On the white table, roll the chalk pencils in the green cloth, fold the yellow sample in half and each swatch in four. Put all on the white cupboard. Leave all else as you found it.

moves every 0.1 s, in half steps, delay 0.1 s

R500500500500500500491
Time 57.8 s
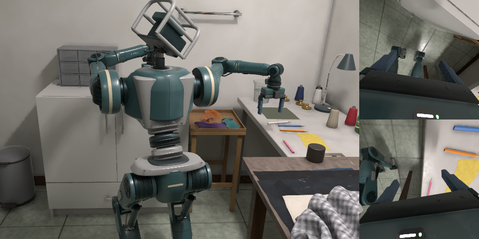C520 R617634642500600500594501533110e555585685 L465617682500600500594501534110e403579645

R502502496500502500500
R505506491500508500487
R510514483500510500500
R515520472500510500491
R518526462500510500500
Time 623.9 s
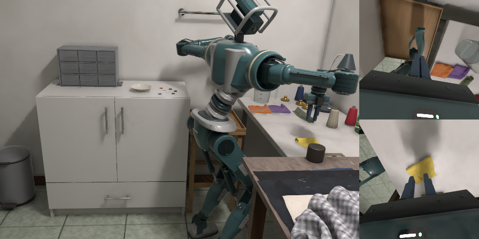C520 R665637628493600499600507507024e658571555 L580616785501600500600499504002e507575772

hold
hold
hold
hold
hold
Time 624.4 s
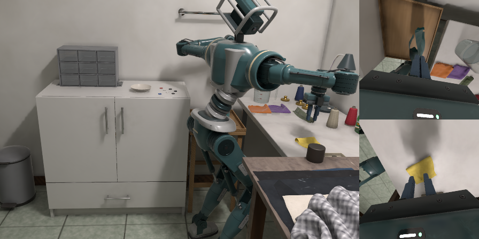C520 R665637628493600499600507507024e658571555 L580616785501600500600499504002e507575772

hold
hold
hold
hold
hold
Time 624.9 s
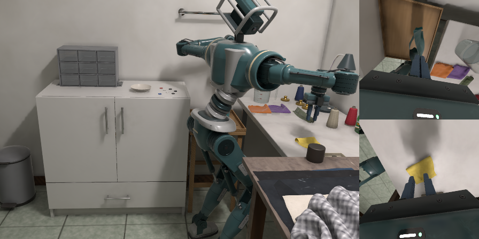C520 R665637628493600499600507507024e658571555 L580616785501600500600499504002e507575772

hold
hold
hold
hold
hold
hold
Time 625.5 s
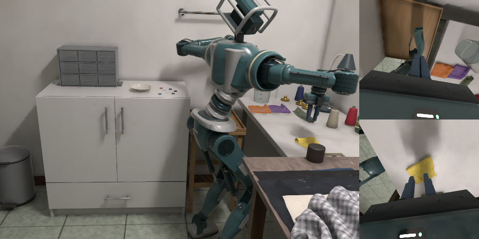C520 R665637628493600499600507507024e658571555 L580616785501600500600499504002e507575772

hold
hold
hold
hold
hold
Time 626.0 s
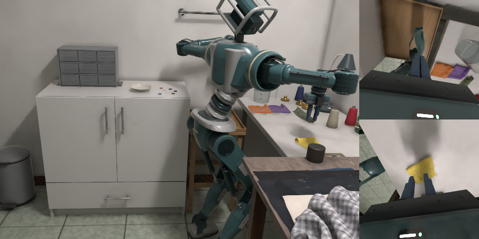C520 R665637628493600499600507507024e658571555 L580616785501600500600499504002e507575772

hold
hold
hold
hold
hold
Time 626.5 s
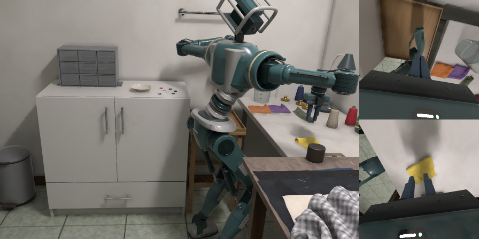C520 R665637628493600499600507507024e658571555 L580616785501600500600499504002e507575772

hold
hold
hold
hold
L504488498496500497500e502508502
L507472495491498491500e500512500
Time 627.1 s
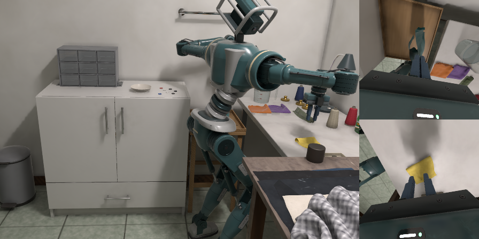C520 R665637628493600499600507507024e658571555 L580616785501600500600499504002e507575772

L511452491491498489500
L512436486491498489500
L516426484491498489500e514488512
L518422482491498489500e518482516
L519426478489500489500e520484518
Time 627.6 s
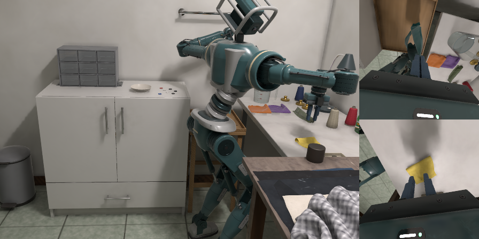C520 R665637628493600499600507507024e658571555 L583602782510599492599490506002e509576773

L521432477489500489500e524490519
L525440473493498491500
L530446466495498493500
L535448458495498493500
L541448453495498493500
